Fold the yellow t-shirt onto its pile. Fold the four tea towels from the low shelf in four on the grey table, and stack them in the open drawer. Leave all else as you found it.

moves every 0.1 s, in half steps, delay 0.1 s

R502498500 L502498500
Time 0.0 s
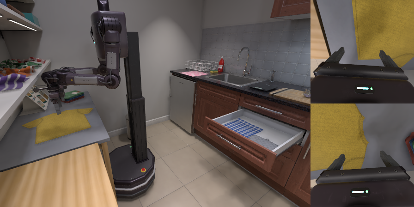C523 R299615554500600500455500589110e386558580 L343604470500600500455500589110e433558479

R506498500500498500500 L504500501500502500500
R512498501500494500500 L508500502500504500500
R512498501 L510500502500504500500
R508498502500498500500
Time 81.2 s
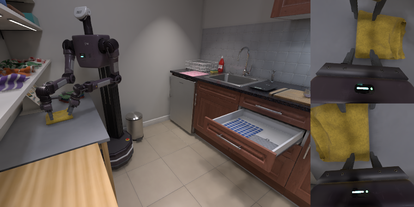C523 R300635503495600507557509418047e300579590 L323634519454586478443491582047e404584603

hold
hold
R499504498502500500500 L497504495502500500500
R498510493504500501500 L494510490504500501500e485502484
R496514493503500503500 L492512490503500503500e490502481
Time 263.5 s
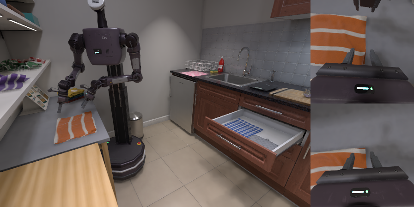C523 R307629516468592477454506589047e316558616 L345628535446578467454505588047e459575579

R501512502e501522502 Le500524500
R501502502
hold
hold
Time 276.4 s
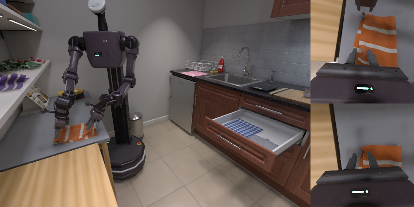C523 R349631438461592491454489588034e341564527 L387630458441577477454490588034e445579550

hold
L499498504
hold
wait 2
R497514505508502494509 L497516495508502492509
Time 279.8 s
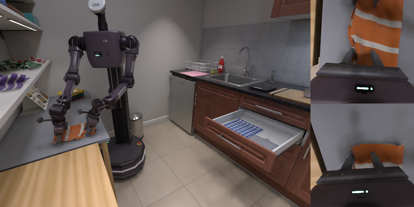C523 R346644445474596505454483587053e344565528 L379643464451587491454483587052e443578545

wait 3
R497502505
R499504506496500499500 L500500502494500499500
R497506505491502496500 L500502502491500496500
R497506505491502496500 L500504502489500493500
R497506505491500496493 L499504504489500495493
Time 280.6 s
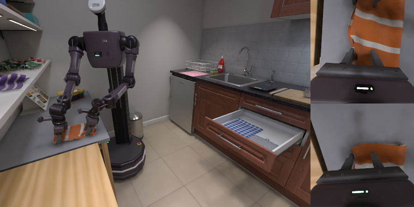C523 R346644445476597500454489588053e343567530 L379644464454588487453488588052e445578546

R496504507
R496502509502500500490 L499500506500500500487
R496502509 L499500506504500501500
R496502509503500503490 L498500508504500501490
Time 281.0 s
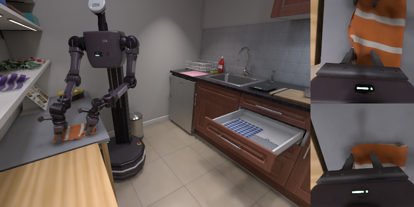C523 R345645445478598498453492588043e342569534 L379644464455588484453491588049e447579547

R495502511505500503490 L498498510504502501490
R495502511505500503490 L496500509503502503490
R496502509505500503492 L497500505503500503490
R496502509507500504490 L496500507505500503490
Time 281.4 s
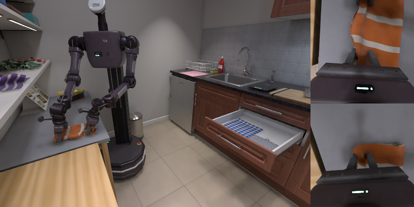C523 R345645446476597500454489588026e342569533 L379644465453587487454489588039e446579547

R494502509507500504500 L496500507507500504490
R496502509507500504492 L496500507507500504490
R496502509507500504500 L496500507508500502490
R496502507505500503492 L494502507506500501490
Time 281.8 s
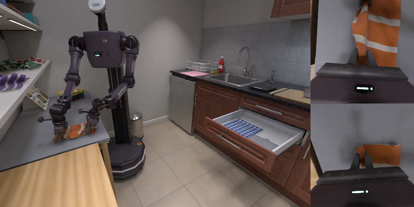C523 R344645448474596505454483587015e342568531 L379644466451587491454483587021e444578547

R496504509504500501494 L494502507501500502490
R496504509502500500495 L496502507501500502490
R495504511500500500495 L496502509502500500490
R495504511500500500495 L496502509500500500493
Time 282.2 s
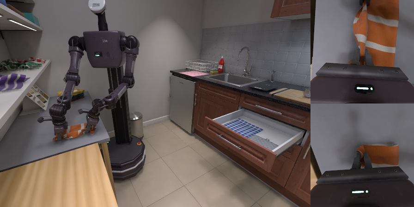C523 R344645448473596507454481587011e342567530 L378644467450586492454481587012e443578547

L496502507500502500494
R496504509 L499502504500502500494
L499502504500500500494
L499502504500500498495
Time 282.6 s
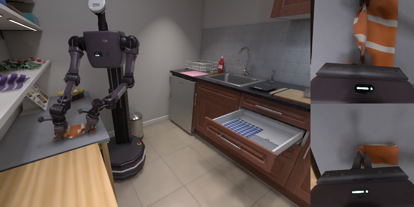C523 R344645449473596506454481587009e342567531 L377644467450586492455481587011e443578547

L499502504500500498495
L499502504502500500495
hold
hold
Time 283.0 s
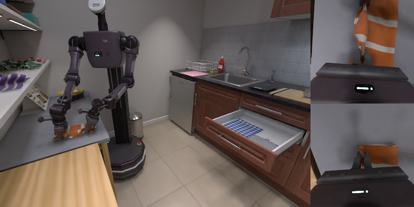C523 R343645449473596506454481587009e342568531 L377644467450586493454481587010e443578547

hold
R496498507 L500498506499500498500
R496492507498500500500 L500492506497500497500
R498484508495500497500 L500482506495500497500
R500478508493500496500 L500474506493500496500
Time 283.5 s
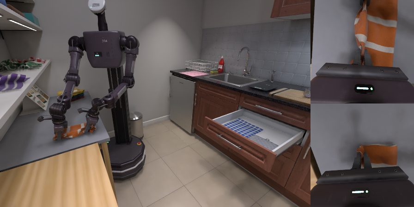C523 R343643449473596505454482587008e341568532 L377643468451587492454483587009e443578548

R500470508489500495500 L502470507491498496500
R502464509487500495500 L505464505487498495500
R505462512487502495500 L509462506485502492500
R507464512485504492500 L511464507485506492500
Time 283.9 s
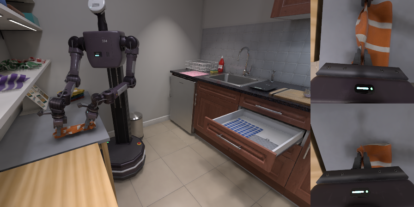C523 R343637451477597498453491588007e338572540 L378636469455588484453492588008e446580552

R509466515484506492500 L515466508483506494500
R510466519481506493500 L516468508481506493500
R514468520481506493500 L518470511484506492500
R514472518484506492500 L518470511485506492500
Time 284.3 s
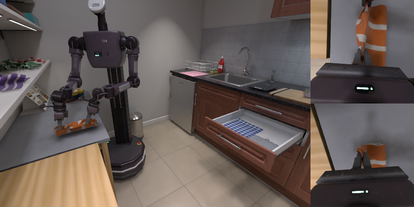C523 R345629454483598486457506590007e335577549 L381628471459588475457506590008e453581556

R509482513491504496500 L513482507491504496500
hold
hold
hold
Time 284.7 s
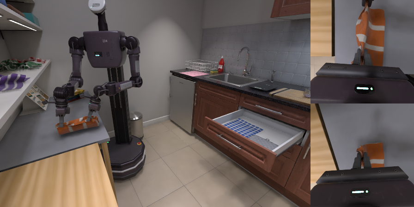C523 R347627456485597480459512590007e335578555 L383625472461587471460512591008e458581557

hold
L501498502498500500500
hold
R501498502 L501498502
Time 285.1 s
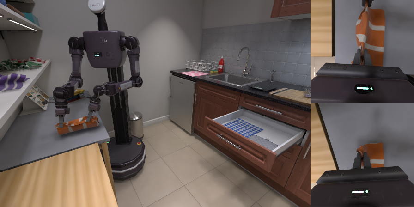C523 R347627456485597481459512590007e335578555 L383625472461587470460513591008e459581557

hold
hold
R509486506493504496500 L509486504493502496500
R518472511485506494500 L519474507485506494500
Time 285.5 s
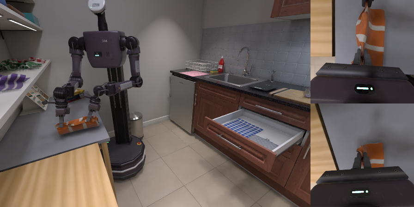C523 R347626456486597480460513591007e335578555 L383625472462587470460514591008e459581557

R520468509481508493500 L521468505483508494500
R522470503481508493500 L522470502483508494500
R525472500483510494500 L524470494483508496500
R525472498483510496500e483500510 L528472488483510496500
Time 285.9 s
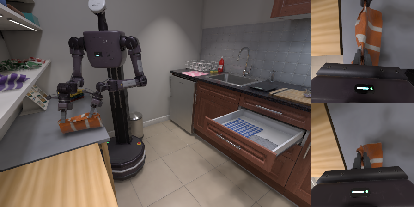C523 R352620458489594468466527590007e334579561 L388619472464585461466527590008e468580557

R526472496483510496500e480498505 L531472483483510494500
R526470494483508494500e485498500 L530472479483510494500
R527472492483508494500e489496495 L533472477484508496500
R527474490484508496500e490496489 L533474477484508496500e523492498
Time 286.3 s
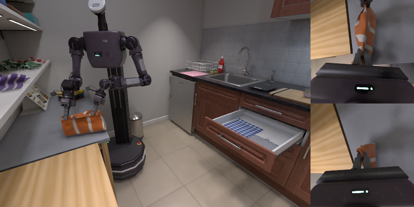C523 R358613456490590457474540588007e330579562 L395613468464581453474540588008e477578555

R523478489486506497500e491496485 L528480480486506497500e519492497
R521482491488506497500 L523484483490506498500
R516486494492504498500 L518486486492504498500
R509492496495502497500 L513492491494502499500
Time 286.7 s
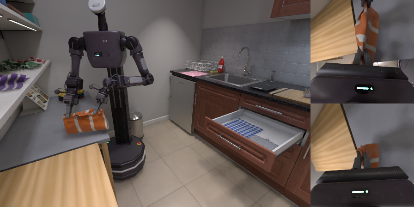C523 R363609454490585449479548585007e327578560 L401608463464577448480548585008e482576555

R504496499497502497500 L505496497
hold
hold
hold
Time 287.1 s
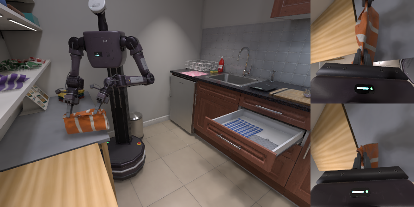C523 R364609453491585448481550585007e327578559 L402608462464576446480550584008e483575554

hold
hold
R498498501
hold
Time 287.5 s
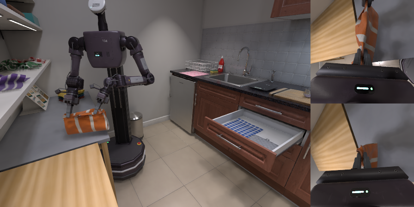C523 R364609453491585448481550585007e327578559 L402608462464576447480550584008e483575555

hold
hold
hold
B501501502
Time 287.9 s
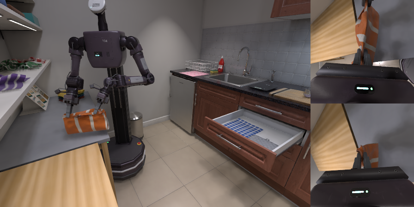C523 R364609453491585448481550585007e327578559 L402608462464576447480550584008e483575554

B504502507
B507503514
B511505521
B514507528
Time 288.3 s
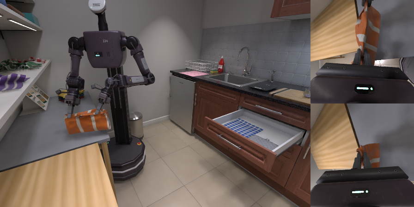C523 R368609450492585448478550584007e329578556 L406608460466576445478550584008e484575555

L502498500 B518509534
B521510540
B523511545
B525513551
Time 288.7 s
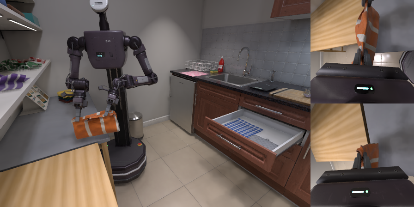C523 R387609438498585447469550581007e335578541 L424608453472576442469550581008e490575555

B528515556
B531516561
B533517565
B535518569
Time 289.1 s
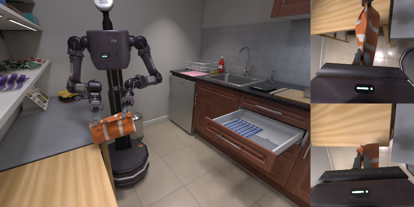C523 R420609425508585448455550574007e350578518 L453608446483576438455550574008e500575559

B536519572
B537520575
B539521578
B540522580
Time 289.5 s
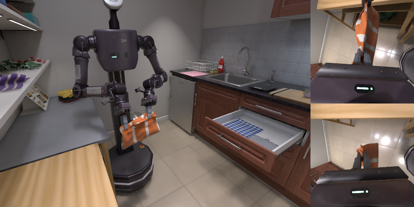C523 R464609417520585451439550562007e374578492 L492608444497576436439550562008e512575565

B540522581
R501498502 B540522582
B541522582
B541522581
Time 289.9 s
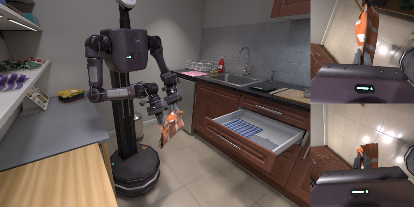C523 R515609420531585457426550545007e408578469 L534608454514576437425550544008e523575575

B540522581
B539522579
B539521577
B538520575
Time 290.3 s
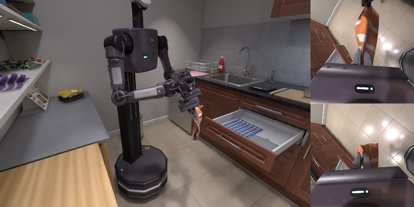C523 R562609435541585466417550525007e446578456 L572608473529576442417550524008e531575588

B536519573
B534518569
B532517564
B530516560
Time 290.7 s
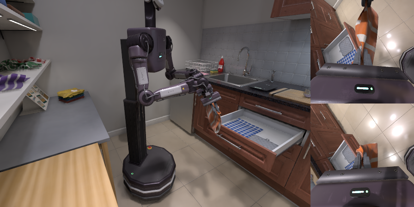C523 R599609458547585476414550506007e483578453 L601608497541576450413550505008e535575600

B528515556
B526513551
B523511545
B520509539
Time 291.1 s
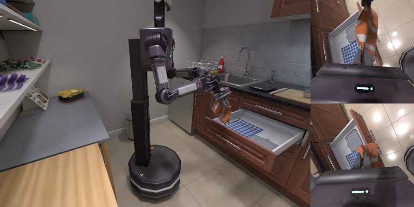C523 R624609481551585484414550491007e511578457 L619608520549576458414550491008e537575611

B517508533
B514507527
B510505520
B507503514
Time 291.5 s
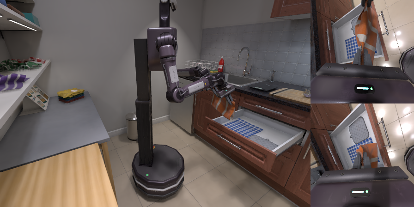C523 R636609496552585490415550483007e527578461 L628608534553576463415550482008e537575617

B504502507
hold
hold
hold
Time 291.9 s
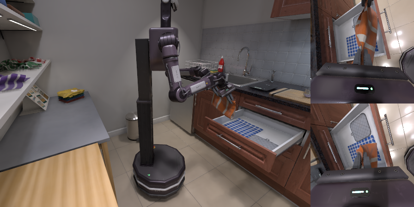C523 R638609499552585490415550481007e532578463 L629608537553576464415550481008e537575619

hold
hold
hold
hold
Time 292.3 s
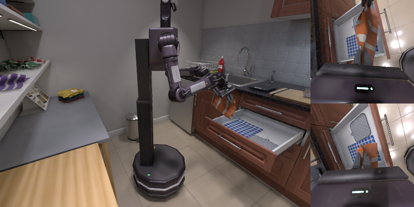C523 R638609499552585491415550481007e531578463 L629608537553576464415550481008e537575619

hold
B500499501
B501495506
B503489513
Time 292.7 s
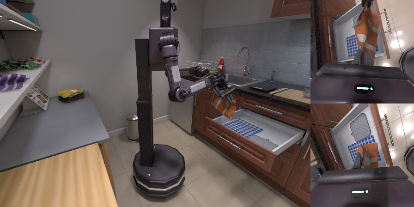C523 R638609499552585491415550481007e532578463 L629608537553576464416550480008e537575619

B504484520
B505479527
B507473533
B509468539
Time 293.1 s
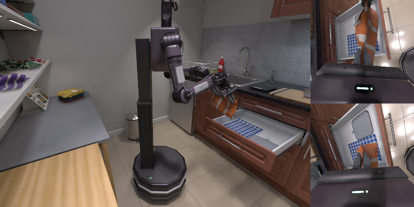C523 R642609500553585494417550475007e537578458 L630608538556576468417550475008e533575614

B510464545
B511460551
B512456556
B514452561
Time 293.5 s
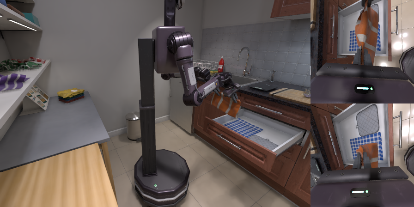C523 R649609504553585502422550463007e551578447 L632608539560576476422550463008e525575601

B515448565
B516445569
B517443572
B518441575
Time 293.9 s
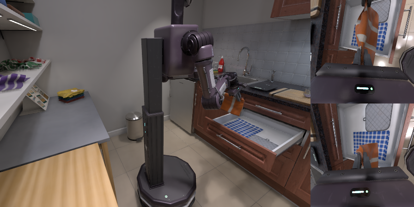C523 R658609510551585513431550448007e573578435 L634608541564576489431550447008e518575580

B519439578
B519437580
B520436581
B520436581
